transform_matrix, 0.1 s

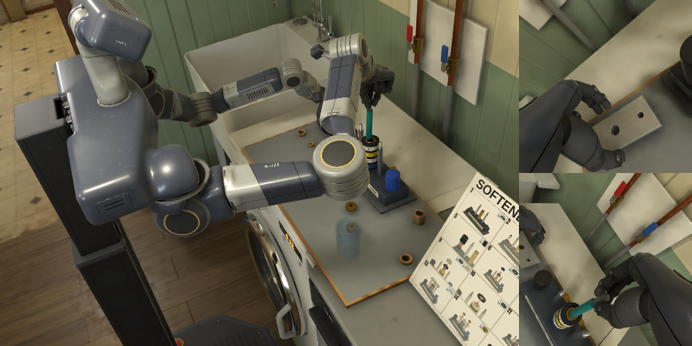R 614 3 1119, 3 3 -100, 87 50 4, 2, tips 15 38 124, 24 58 126, 6 53 126, -10 43 56, -22 42 51. L 629 247 905, 0 0 -100, -100 -1 0, 62, tips 15 -8 124, 24 -85 126, 7 -85 126, -10 -40 66, -21 -39 60. Base. Camera 44 -940 1839, 20 74 -64, 92 -37 -15
right matrix: -0.497 0.867 0.025 0.614 0.867 0.496 0.035 0.003 0.018 0.039 -0.999 1.119; gripper: 0.002; thumb: 0.015 0.038 0.124; index: 0.024 0.058 0.126; middle: 0.006 0.053 0.126; ring: -0.010 0.043 0.056; little: -0.022 0.042 0.051
left matrix: 0.005 -1.000 -0.003 0.629 -1.000 -0.005 0.002 0.247 -0.002 0.003 -1.000 0.905; gripper: 0.062; thumb: 0.015 -0.008 0.124; index: 0.024 -0.085 0.126; middle: 0.007 -0.085 0.126; ring: -0.010 -0.040 0.066; little: -0.021 -0.039 0.060
base: 0.000 0.000 0.000

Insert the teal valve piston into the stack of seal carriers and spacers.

right matrix: -0.498 0.866 0.046 0.616 0.867 0.496 0.045 0.002 0.016 0.062 -0.998 1.118; gripper: 0.000; thumb: 0.016 0.048 0.121; index: 0.022 0.049 0.123; middle: 0.006 0.051 0.124; little: -0.021 0.042 0.051
left matrix: 0.005 -1.000 -0.003 0.629 -1.000 -0.005 0.003 0.247 -0.003 0.003 -1.000 0.905
